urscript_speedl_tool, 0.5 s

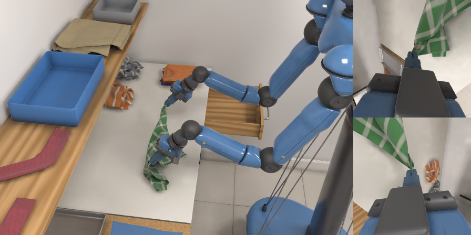R -20 1177 1618, -64 76 8, -76 -64 10, 2. L -70 1176 1232, -63 77 9, 76 64 -10, 2. Base. Camera 2083, 1 62 79, 100 -2 0

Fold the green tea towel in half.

speedl(in_tool([-0.001, 0.011, 0.142, 0.07, 0.00, 0.00]), a=5) # right
rq_move(255) # right
speedl(in_tool([0.000, -0.012, 0.141, -0.05, 0.01, -0.01]), a=5) # left
rq_move(255) # left
set_base([0.000, 0.000, 0.000])
